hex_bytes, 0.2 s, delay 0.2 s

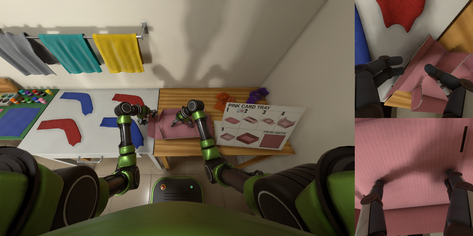R 35 753 419, 1 100 1, 100 -1 2, 126, tips 0 -74 146, 12 73 147, -12 73 147. L -195 720 445, 17 98 11, 82 -20 54, 38, tips 0 29 129, 12 -28 131, -12 -25 130. Base. Head 0 57. Camera 770, 0 84 54, 100 0 0

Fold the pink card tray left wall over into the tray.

8008048008008008000008007F37FF8008008008008008007BA89276B800800800B7B8008008008008008008007EF802800800800800800
